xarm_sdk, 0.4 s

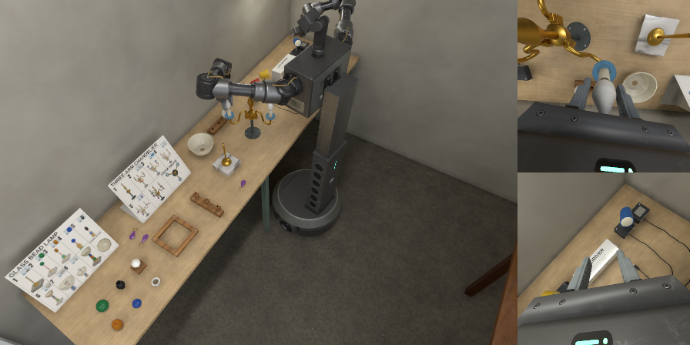R 539 -481 328, 57 -29 -77, -47 -88 -1, 46. L 426 330 310, -2 -3 -100, 2 100 -3, 45. Base. Camera -785 1344 1752, 41 -43 -80, -75 -66 -4
right.set_servo_cartesian([538.5, -480.7, 328.2, -179.0, -39.6, -28.8])
right.set_gripper_position(357)
left.set_servo_cartesian([425.7, 330.5, 309.6, -178.0, -0.8, 178.5])
left.set_gripper_position(347)
base.move(0.0, 0.0, 0.0)

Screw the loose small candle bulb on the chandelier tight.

right.set_servo_cartesian([538.6, -480.7, 328.1, -178.9, -39.6, -28.8])
left.set_servo_cartesian([425.1, 330.8, 309.2, -178.0, -0.7, 178.1])
left.set_gripper_position(300)
base.move(0.2, 0.0, 0.0)
